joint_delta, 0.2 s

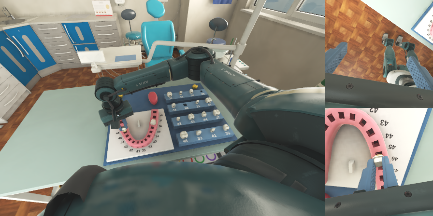R joints 83 20 -97 96 -97 81 75, 434 -35 90, 0 0 -100, -3 100 0, 14. L joints 157 55 -122 96 -52 112 -142, 361 321 471, 0 0 -100, 0 -100 0, 110. Torso joints 469. Base. Head -30 48. Camera 97 -39 535, 58 -33 -74, -50 -87 0

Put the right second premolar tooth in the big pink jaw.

R494499496496495495499494 B500500500 E501500
